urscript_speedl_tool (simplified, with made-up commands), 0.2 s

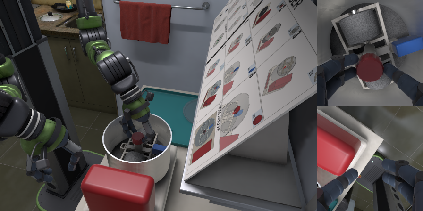R -239 474 333, 0 100 0, -91 0 -40, 35, tips 0 -27 145, 12 25 146, -12 25 146. L -64 543 510, 0 100 0, 79 0 -61, 36, tips 0 27 145, 12 -25 146, -12 -26 146. Base. Camera 1556, 0 63 77, 100 0 0

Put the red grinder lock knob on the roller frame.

right: speedl(in_tool([0.000, 0.000, 0.000, 0.00, 0.00, 0.00]), a=5)
right: rq_move(184)
right: set_thumb([0.000, 0.000, 0.000])
right: set_index([0.000, 0.000, 0.000])
right: set_middle([0.000, 0.000, 0.000])
left: speedl(in_tool([0.002, -0.003, 0.000, 0.02, 0.01, -1.86]), a=5)
left: rq_move(173)
left: set_thumb([0.000, 0.000, 0.000])
left: set_index([0.000, -0.005, 0.000])
left: set_middle([0.000, -0.005, 0.001])
set_base([0.000, 0.000, 0.00])
